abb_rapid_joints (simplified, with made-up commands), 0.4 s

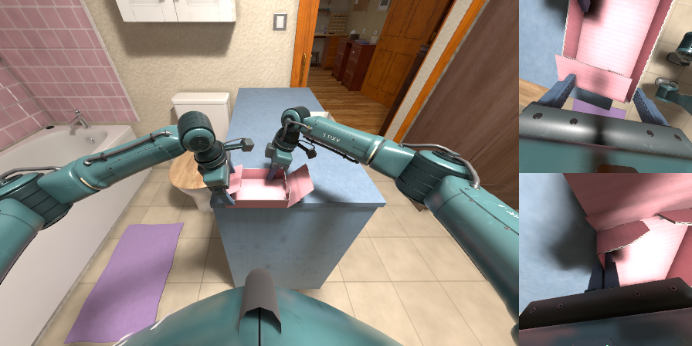R joints 77 18 -78 68 -93 81 -42, 557 -36 880, 0 29 -96, -100 0 0, 1. L joints 71 34 -69 109 68 -89 -19, 470 83 920, 25 -18 -95, -97 -6 -24, 96. Torso joints 354. Base. Head 0 42. Camera 111 0 1289, 74 0 -67, 0 -100 0
T_ROB_R: MoveAbsJ [77.4,18.1,-77.8,68.2,-93.2,80.6,-42.1], v10, fine, tool0;
T_ROB_R: g_MoveTo 1.1;
T_ROB_L: MoveAbsJ [70.9,34.5,-69.2,109.1,68.2,-89.2,-18.6], v10, fine, tool0;
T_ROB_L: g_MoveTo 96.1;
Set_torso [353.8];
Set_base [0.0,0.0,0.0];
Set_head [0.0,42.0];

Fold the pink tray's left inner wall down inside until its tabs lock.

T_ROB_R: MoveAbsJ [76.5,17.9,-78.1,67.5,-93.3,80.0,-42.5], v20, fine, tool0;
T_ROB_R: g_MoveTo 0.0;
T_ROB_L: MoveAbsJ [72.8,26.7,-72.2,98.7,68.9,-92.6,-21.9], v150, fine, tool0;
Set_base [0.0,-0.2,0.0];
